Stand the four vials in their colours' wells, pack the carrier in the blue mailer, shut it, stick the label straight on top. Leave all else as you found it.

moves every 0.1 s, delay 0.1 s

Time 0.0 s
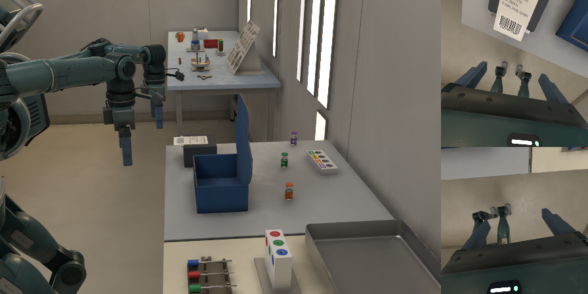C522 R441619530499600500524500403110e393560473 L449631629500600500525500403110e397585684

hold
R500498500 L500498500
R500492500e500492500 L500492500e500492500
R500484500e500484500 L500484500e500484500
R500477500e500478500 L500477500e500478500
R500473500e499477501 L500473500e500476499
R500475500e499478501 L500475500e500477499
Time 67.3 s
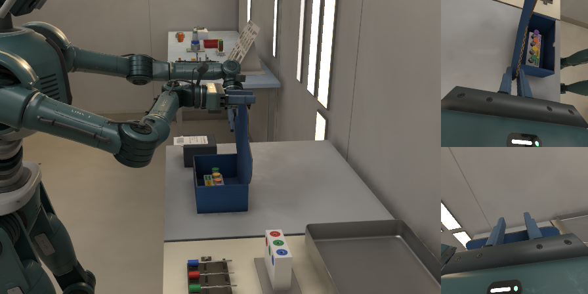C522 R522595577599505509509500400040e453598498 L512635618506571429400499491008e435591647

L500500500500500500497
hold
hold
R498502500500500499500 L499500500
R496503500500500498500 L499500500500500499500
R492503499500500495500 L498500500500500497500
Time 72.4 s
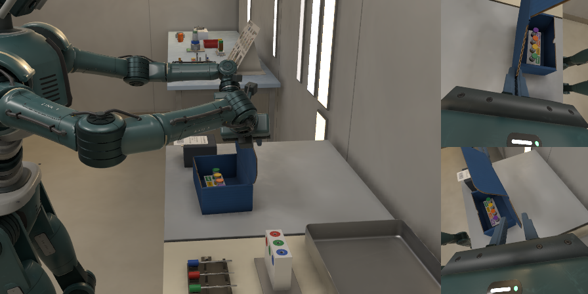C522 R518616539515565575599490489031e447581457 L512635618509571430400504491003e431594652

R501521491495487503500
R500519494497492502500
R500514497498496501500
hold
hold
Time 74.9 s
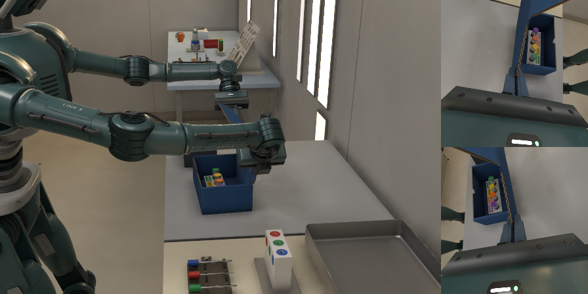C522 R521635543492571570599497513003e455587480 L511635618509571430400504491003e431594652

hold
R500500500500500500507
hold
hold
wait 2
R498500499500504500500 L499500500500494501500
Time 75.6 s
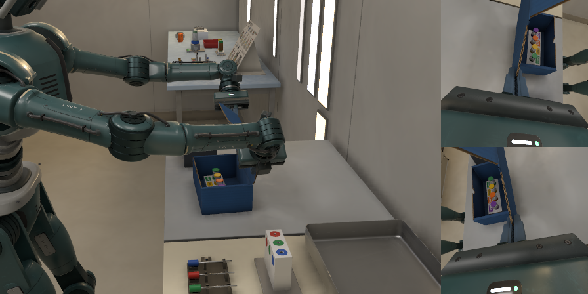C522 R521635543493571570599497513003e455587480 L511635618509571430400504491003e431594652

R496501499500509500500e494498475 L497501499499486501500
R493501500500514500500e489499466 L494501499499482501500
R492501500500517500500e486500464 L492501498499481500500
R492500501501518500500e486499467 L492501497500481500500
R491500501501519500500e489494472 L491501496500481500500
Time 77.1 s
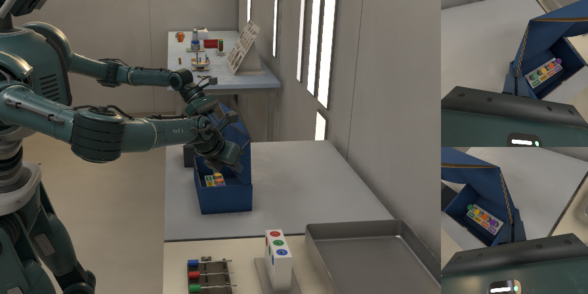C522 R511635545550569552574498433003e445577455 L502635612562569463447502415003e405601673

R495500508501518501500 L497501492499482500500
R496500508501519501500 L498501491499482501500
R497500509500519501500 L499501491499481501500e512511485
R497500509501518501500 L499501491499481500500e513511483
R497501509501518501500 L500501491500481500500
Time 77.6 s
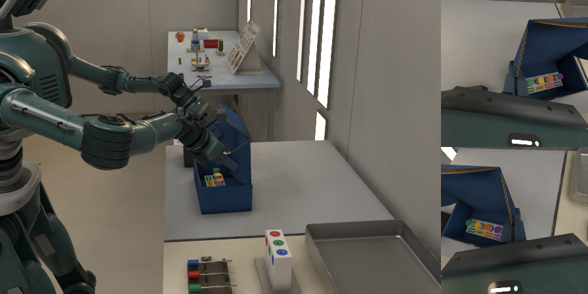C522 R508635549564569534548499412003e448583461 L500635608571569485478501402003e408607668

R497501509501519500500 L501501491500482500500
R498500509500519500500 L501501491499482500500
R498500509500518501500 L501501491499482500500
R499500507501516501500 L501500492500484500500
R499501506501512500500e505503520 L501501493500488500500
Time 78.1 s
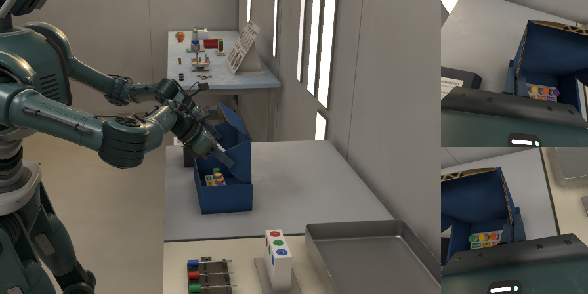C522 R506635554572568511516499401003e453588474 L500635604572568509512500401003e415613657

R497503503501507495500e502503510 L499504496501493495500
R494506501501502490500 L495507498502498490500
R492509499502500485500 L492510498503500485500
R491511499503500482500 L492512498503501483500
R492513499503500481500 L492513498503501481500e480512506
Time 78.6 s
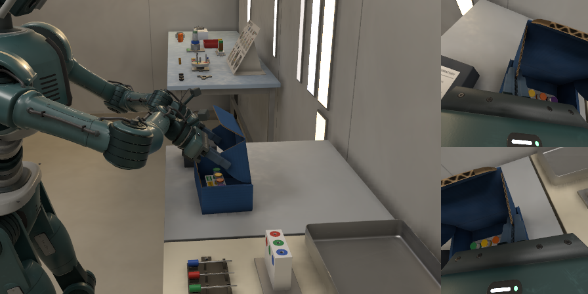C522 R504637555581558505505501400003e453592478 L499637602579558519524498403003e414618653

R492514499503500481500 L492514499503500481500
R493515499502500481500 L493515499503500481500
R494515499502500482500e493520508 L495515499504500482500
R495513500502500484500e495515509 L496513499504501485500
R497510500502500488500 L498510499503500488500
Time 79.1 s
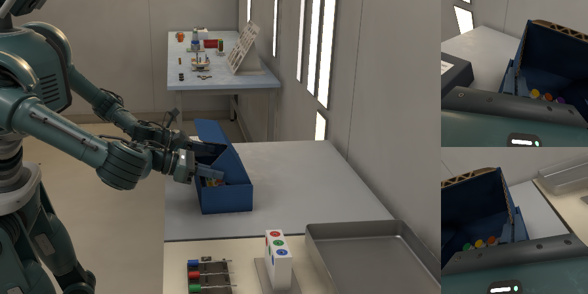C522 R501644554597525507506505400003e449604480 L495644601595525521523494403003e404625654

R498506500501500493500 L499506500
L500502500501500499500
L501501500
hold
R500501501500500501504 L501501500501500501517
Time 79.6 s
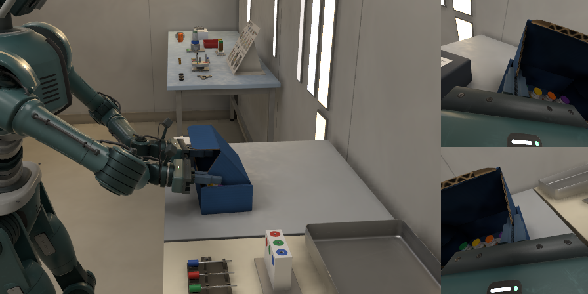C522 R500646554599513507506506400003e448607482 L494646601597514521522494403003e401628653

hold
hold
hold
hold
R500501500
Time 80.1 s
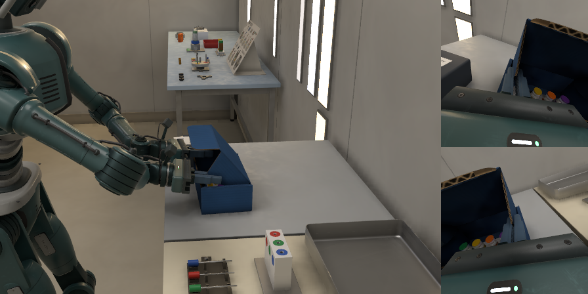C522 R500646554599513507506506400003e448607482 L494646601597514520521494403011e402628653

L501500500500500500500
hold
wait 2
L498499500
L487498498
L475496496500500500510
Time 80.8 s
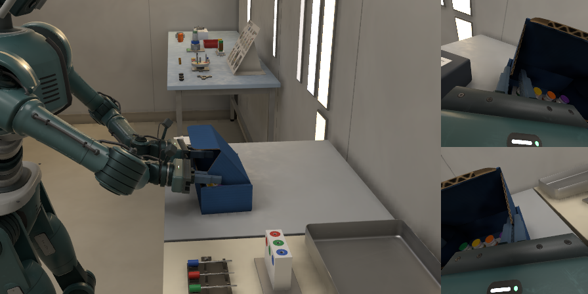C522 R500646554599514507507506400003e448607482 L493646601597514520521494403020e402628653

R501501499499500500500 L466492501501502502500e485496515
R501501499 L465486510501504505500e483486527
L475481526502507508500e481470541
L487478538502509510500e480454550
L493475544503511512500
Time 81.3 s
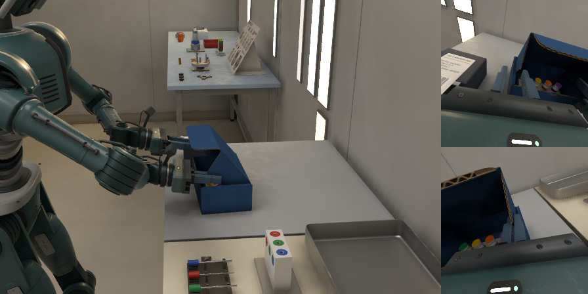C522 R499646554599514508507506400003e448607482 L478639607597522513514498401030e393622664

L494476539504513512515
L497478525504514512500
L500481511504515512500
L503483500505515511500
L504485495505515510500
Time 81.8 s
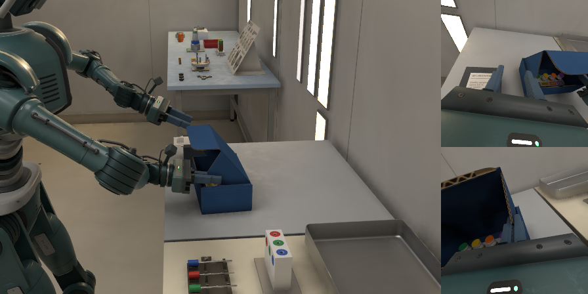C522 R499646554599514508507506400003e448607482 L477628620591542492489505401045e383594684

L504486493505516511500
L504485493505516511500
L504485492505516511500
L504485493506516511500
L503486493505516511500
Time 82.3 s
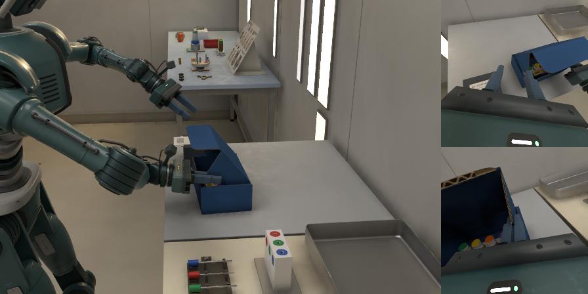C522 R499646554599514508507506400003e448607482 L479619617576559473460510409045e385584686

L502486492505516511500
L503486491505517510500
L504488488505517510532
L506491484504517510500
L508493478503517509500
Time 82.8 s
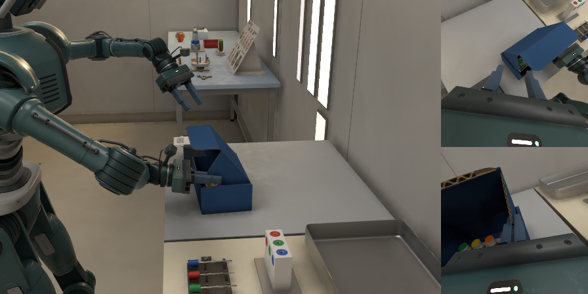C522 R499646554599514508507506400003e448607482 L481612612554574460434508426052e394580684

L511497471503518508500e538498483
L514500466502518508500
L516503463502518508500
L517504461501518507500
L517505460501519507500
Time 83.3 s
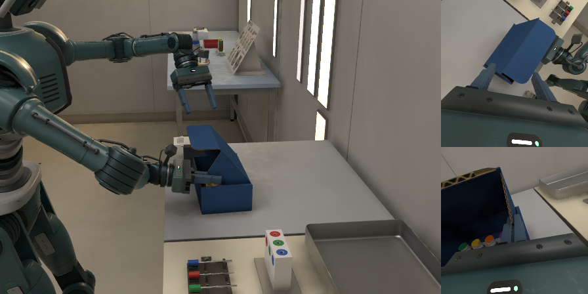C522 R500646554599514508507506400003e448607482 L487611595527582450413499452077e414580674

L517505461501518507500
L515507464502517507500
L512510470502516506500
L507513482502512505500
L502514494501508504500
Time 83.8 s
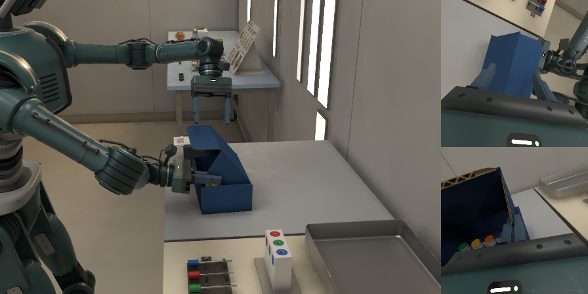C522 R500646554599514508507506400003e448607482 L494615577500585448402489481077e434581653

L500510500501504502500
hold
hold
hold
L497509504
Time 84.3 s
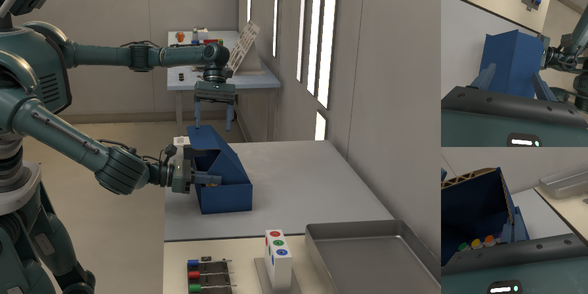C522 R500646554599514508507506400003e448607482 L494619576495586449402486486077e437582648

L494518507500499500500e493507510
L495520506e495505508
L499516503e499504502
L503516501
L505517501
